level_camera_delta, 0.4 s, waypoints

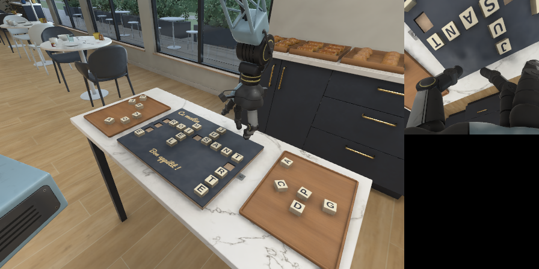R 154 409 609, 1 100 0, -27 0 96, 38, tips 0 -32 176, 30 118 162, 0 30 178, -30 122 160. Camera 485, 1 58 81, 100 -1 0

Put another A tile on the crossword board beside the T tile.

R584506429500580500500t500500500i500503498m500500500r500504496
